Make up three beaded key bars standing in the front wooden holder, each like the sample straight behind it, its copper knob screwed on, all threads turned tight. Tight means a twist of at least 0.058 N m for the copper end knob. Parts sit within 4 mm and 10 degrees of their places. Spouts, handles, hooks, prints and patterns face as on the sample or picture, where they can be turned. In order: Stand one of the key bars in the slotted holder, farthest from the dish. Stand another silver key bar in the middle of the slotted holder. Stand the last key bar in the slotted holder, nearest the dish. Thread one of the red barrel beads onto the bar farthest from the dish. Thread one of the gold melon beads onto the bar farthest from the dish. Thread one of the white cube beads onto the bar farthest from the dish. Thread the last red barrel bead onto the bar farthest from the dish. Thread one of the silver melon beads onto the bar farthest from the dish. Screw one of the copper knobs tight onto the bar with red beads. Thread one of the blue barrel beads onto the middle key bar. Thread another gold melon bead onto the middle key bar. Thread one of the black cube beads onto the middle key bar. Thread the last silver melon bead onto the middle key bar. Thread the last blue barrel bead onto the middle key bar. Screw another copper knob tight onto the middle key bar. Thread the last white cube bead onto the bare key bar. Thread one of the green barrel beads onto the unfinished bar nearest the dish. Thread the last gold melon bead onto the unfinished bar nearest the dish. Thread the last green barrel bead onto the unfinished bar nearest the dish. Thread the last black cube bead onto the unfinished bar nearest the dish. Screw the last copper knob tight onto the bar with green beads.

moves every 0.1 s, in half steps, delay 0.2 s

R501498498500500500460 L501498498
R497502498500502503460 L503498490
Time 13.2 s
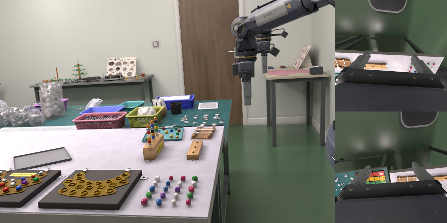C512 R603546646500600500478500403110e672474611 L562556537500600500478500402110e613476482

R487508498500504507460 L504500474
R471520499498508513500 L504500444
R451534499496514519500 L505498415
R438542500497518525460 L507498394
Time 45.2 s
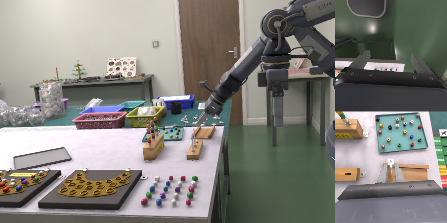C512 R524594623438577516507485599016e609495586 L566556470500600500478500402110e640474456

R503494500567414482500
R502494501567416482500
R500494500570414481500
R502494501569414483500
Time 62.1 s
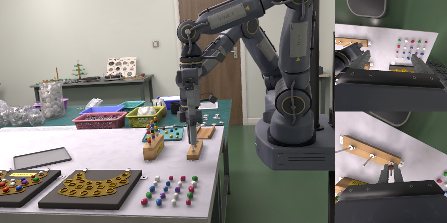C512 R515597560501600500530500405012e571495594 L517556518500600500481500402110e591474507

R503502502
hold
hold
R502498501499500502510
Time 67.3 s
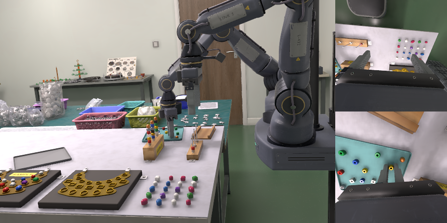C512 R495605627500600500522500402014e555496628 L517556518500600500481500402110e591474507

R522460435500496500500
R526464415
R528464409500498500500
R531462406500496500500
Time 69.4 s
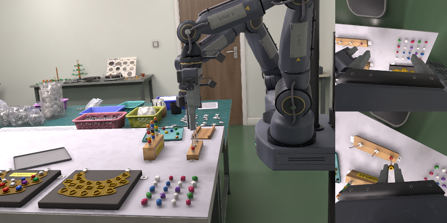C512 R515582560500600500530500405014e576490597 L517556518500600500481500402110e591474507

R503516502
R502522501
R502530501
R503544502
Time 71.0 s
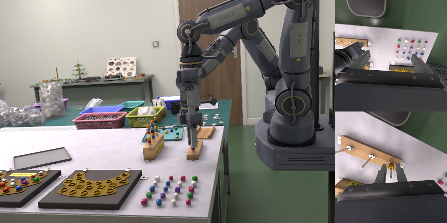C512 R515598560500600500530500405024e571495594 L517556518500600500481500402110e591474507

R502466501
R501442506
R498430513499504502500
R491444533499514502500
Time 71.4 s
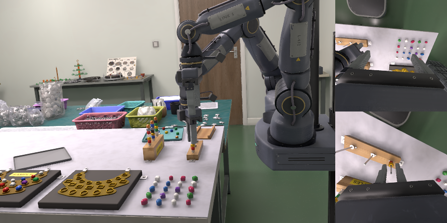C512 R515593560500600500530500405022e572494595 L517556518500600500481500402110e591474507

R483472554500524500500
R475500573501530498500
R471512585500536500500
R470516589500538500500e484500523
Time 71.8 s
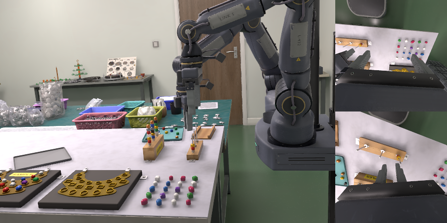C512 R512584568500600500518500402022e574489600 L517556518500600500481500402110e591474507

R469516591500538500500e482504522
R470516589500536500500
R470516589500538500500
R468516593500538500500
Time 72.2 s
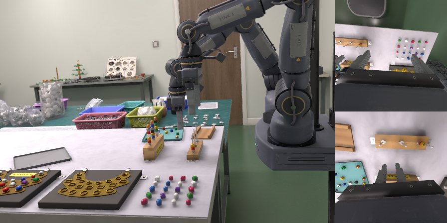C512 R505588587500600500491500400022e570489605 L517556518500600500481500402110e591474507

R470518589500538500500
R470516587502538501500
R470516589502538501500
R469516588499536502500
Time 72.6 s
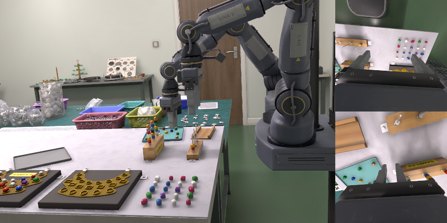C512 R498591606501600500463500407022e565491612 L517556518500600500481500402110e591474507

R469518591500538500500
R470516589500538500500
R471516588500536500500
R470516587502536501500
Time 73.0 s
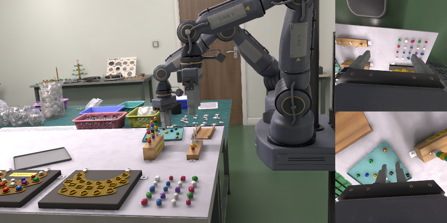C512 R490595625501600500438500421022e558495618 L517556518500600500481500402110e591474507

R469516588502536501500e465536529
R471516585499536502500e466538530
R474514577499534502500e470538535
R481510560500526500500
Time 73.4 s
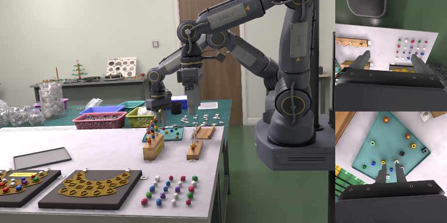C512 R483599644501600500419501441022e551502625 L517556518500600500481500402110e592474507

R488506538502516501500
R494502518
hold
hold
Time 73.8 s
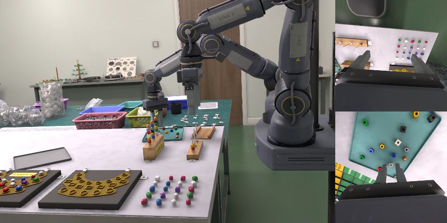C512 R479601655500600500410500455022e546508631 L517556518500600500481500402110e592474507

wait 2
R503504500
R503510500500502500500
R503520500
R502526501500504500500
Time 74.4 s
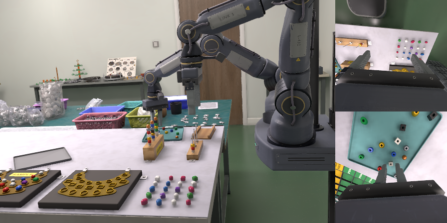C512 R479602655500600500411500455022e546509631 L517556518500600500481500402110e592474507

R503522502
R503514500
hold
hold
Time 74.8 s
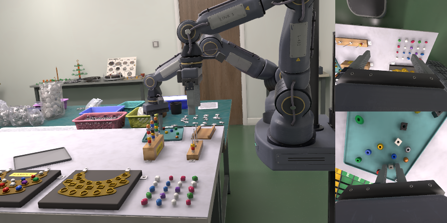C512 R479606655500600500410500457022e544511631 L517556518500600500481500402110e592474507

R502498501
R502498501500500500478
hold
hold
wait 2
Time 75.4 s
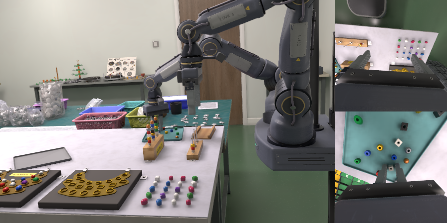C512 R479607655500600500410501457022e544511631 L517556518500600500481500402110e592474507

hold
R502490501
R502474501
R506464492499498502500
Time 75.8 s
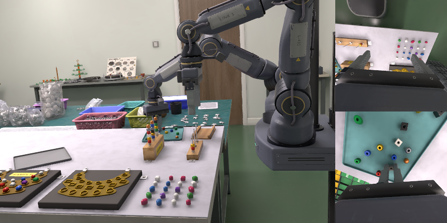C512 R479607655500600500410501457012e544511631 L517556518500600500481500402110e592474507

R513460475500494500500
R521462451500486500500
R529468425500478500500
R537472408500472500500
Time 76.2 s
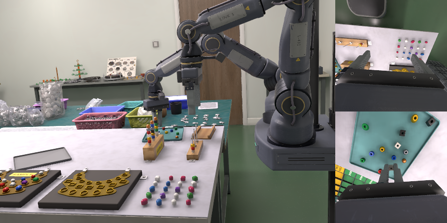C512 R480600651500600500411500454012e547507630 L517556518500600500481500402110e592474507

R541470399500468500500
R540472400498470499500
R541472399498470499500e539470452
R540470400500470500500
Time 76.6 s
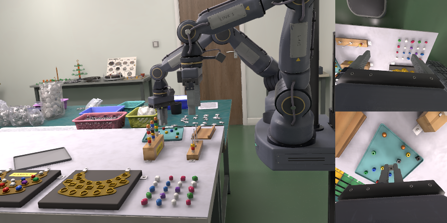C512 R488594632499600500422500437012e555498621 L517556518500600500481500402110e592474507

R541470399500470500500
R540472400501470498500
R539470398500468500500
R541472399498470499500
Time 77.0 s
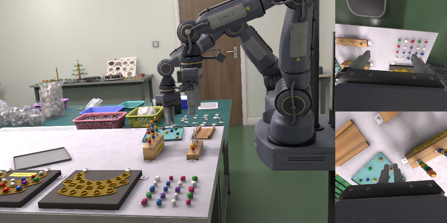C512 R496588610500600500438500421012e564492612 L517556518500600500481500402110e591474507

R541478399498470499500
R540484400500470500500
R541490399500468500500
R542496397500468500500
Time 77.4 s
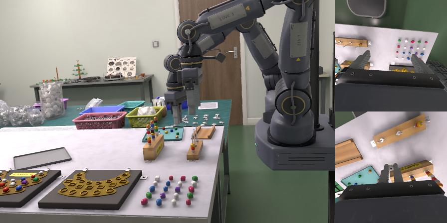C512 R505583588500600500458500409012e572488605 L517556518500600500481500402110e591474507

R541498399498470499500
R534498416498476499500
R522498445499484502500
R514500471499490502500e508506481
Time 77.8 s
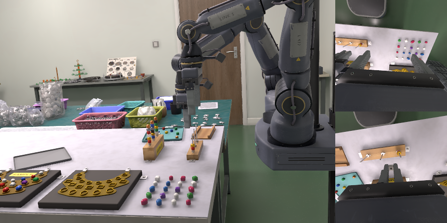C512 R513582566501600500479500402012e577489597 L517556518500600500481500402110e591474507

R505498489
R503498500
hold
hold
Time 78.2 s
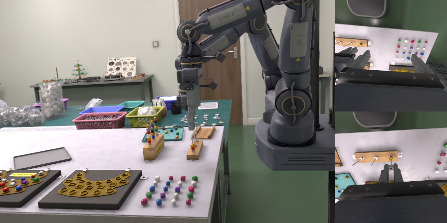C512 R515582560500600500486500401012e578491593 L517556518500600500481500402110e591474507

R502502501
R502508501
R502512501
R503514502
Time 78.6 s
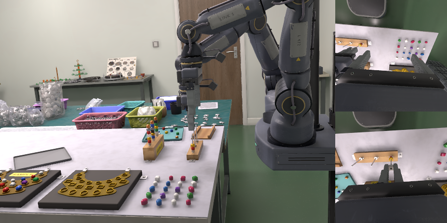C512 R515583560500600500485500401012e578491593 L517556518500600500481500402110e591474507

R503518502
R502524501
R502534501
R503540502
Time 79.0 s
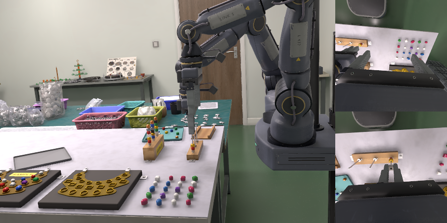C512 R515586560500600500485500401012e577492593 L517556518500600500481500402110e591474507

R503534502
R502522501
R502508501
hold
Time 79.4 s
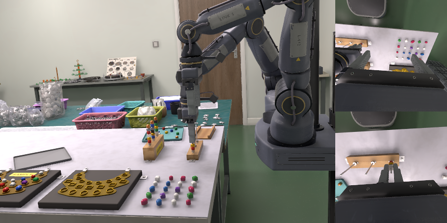C512 R515594560500600500485500401012e575494591 L517556518500600500481500402110e591474507

hold
R502498501500500500511
hold
hold
hold
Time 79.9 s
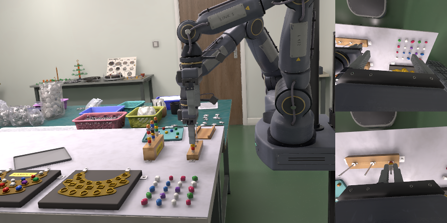C512 R515595560500600500485500401012e575495591 L517556518500600500481500402110e591474507

R503496502
R503484502
R503468502
R499452509500502500500
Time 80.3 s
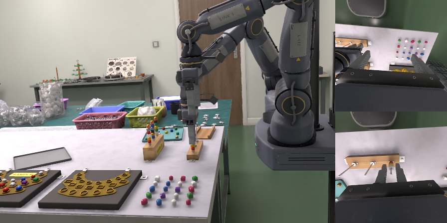C512 R515594560500600500485500401023e575495591 L517556518500600500481500402110e591474507

R496448522500508500500
R489462546500518500500
R483482569500528500500
R480496582500534500500
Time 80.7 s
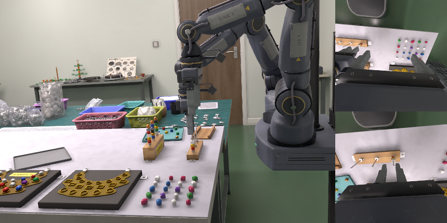C512 R514585563500600500481500402023e577491594 L517556518500600500481500402110e591474507

R477498590500538500500
R477500594500538500500e490494525
R476502591500538500500
R475508593500538500500
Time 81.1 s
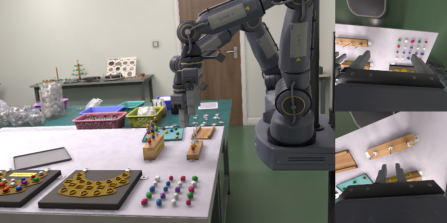C512 R509584581500600500457500410023e576488600 L517556518500600500481500402110e591474507

R476514596502538501500
R478518592500538500500
R476520591500538500500
R475522593502538501500
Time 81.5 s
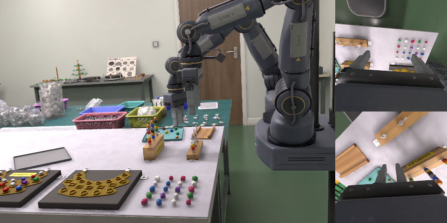C512 R503587601500600500433500426023e572488606 L517556518500600500481500402110e591474507

R476522591502538501500
R476520591500538500500
R477520594500538500500
R478520592500538500500
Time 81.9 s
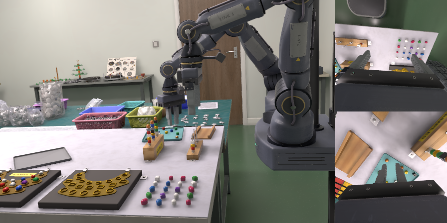C512 R498591620500600500415500447023e565491612 L517556518500600500481500402110e591474507

R476520591499538502500
R476522591500536503500e463532530
R476520591502538501500
R477520587500536500500
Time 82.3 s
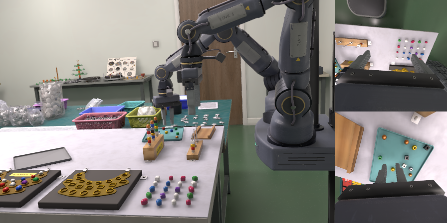C512 R492596640500600499404500474023e557496619 L517556518500600500481500402110e591474507

R479518584500534500500
R486514564500526500500
R491508540502516501500
R497504518502508501500
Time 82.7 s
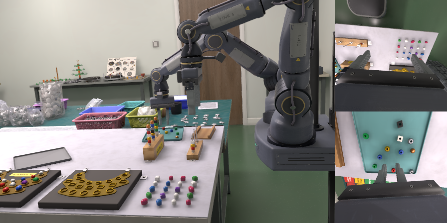C512 R487600658501600500400501499023e549504627 L517556518500600500481500402110e592474507

hold
R502498501
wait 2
R503504500
R503510500
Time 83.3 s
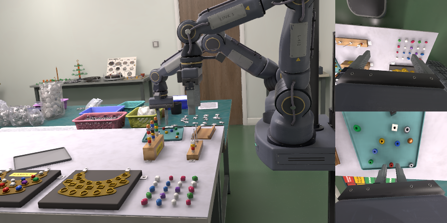C512 R486601661500600500400500504023e547506629 L517556518500600500481500402110e592474507

R502518501
R502524501
R502522501
R502514501
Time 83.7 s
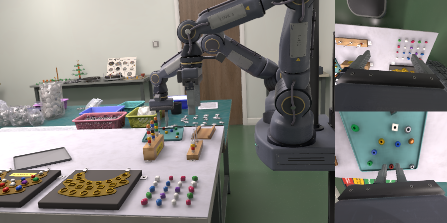C512 R486604661500600500400500504023e547507629 L517556518500600500481500402110e592474507

R500506500
hold
R503498500
R503498500499500502477
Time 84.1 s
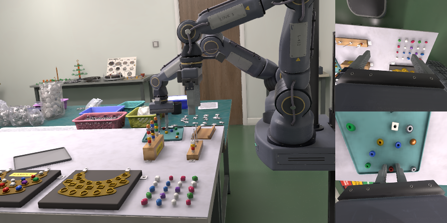C512 R485607661500600500400500504023e545509630 L517556518500600500481500402110e592474507

hold
R502498501500500500500
hold
hold
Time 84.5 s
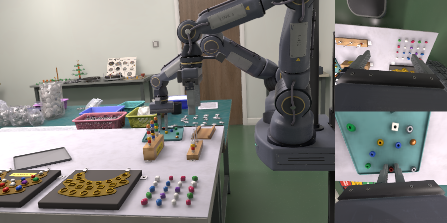C512 R486607661500600500400500504013e546509630 L517556518500600500481500402110e592474507

hold
R503496500
R503484500
R503472500
R507464487500496500500
R511462471500492500500
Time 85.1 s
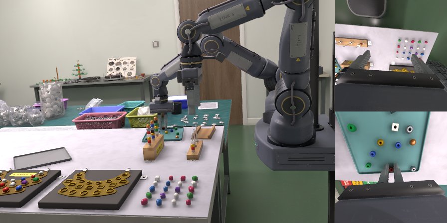C512 R486606661500600500400500504012e546508630 L517556518500600500481500402110e592474507

R518464444500488500500
R524472421500484500500
R528474407500480500500e534468446
R530474403498478499500e536472447
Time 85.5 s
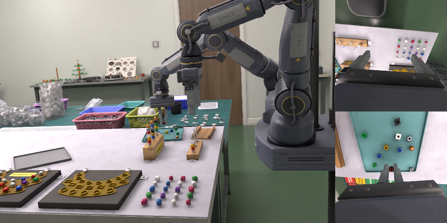C512 R488599655500600500400500499012e550502626 L517556518500600500481500402110e592474507

R531472399498478499500
R531474402500478500500
R531474402500478500500
R532474405500478500500
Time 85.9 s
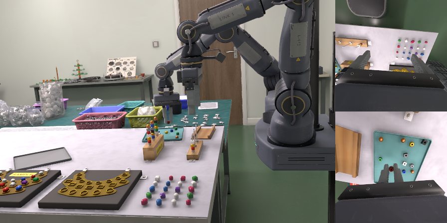C512 R494593634500600500401500483012e559495615 L517556518500600500481500402110e591474507

R531474402500478500500
R531474402500478500500
R530474403498478499500
R531476399498478499500
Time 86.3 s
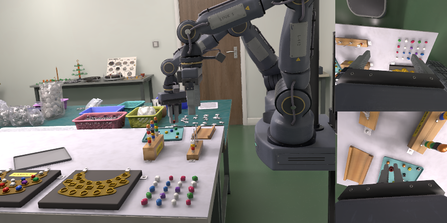C512 R500588613500600500406500467012e568490606 L517556518500600500481500402110e591474507

R530480401500478500500
R531486402500478500500e529504459
R534492399500478500500e526508457
R532496397498476499500e522512459
